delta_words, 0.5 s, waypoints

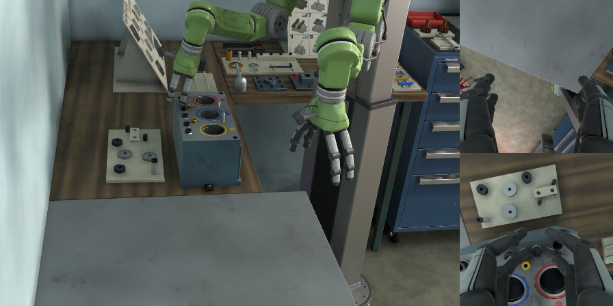R -106 846 1735, -24 97 1, 3 0 100, 27, tips 18 -21 147, 18 22 146, -18 16 148, -18 -16 148. L 239 726 1215, 0 100 0, -52 0 85, 126, tips 18 74 147, 18 -74 147, -18 -74 147, -18 74 147. Base. Camera 1017, 3 51 86, 100 -6 0

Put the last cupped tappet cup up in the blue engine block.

R left 7 up 24 near 6 tipaway 0 close 2i500499500m500507499r500493499 L left 1 near 1 tipaway 0 B500500500
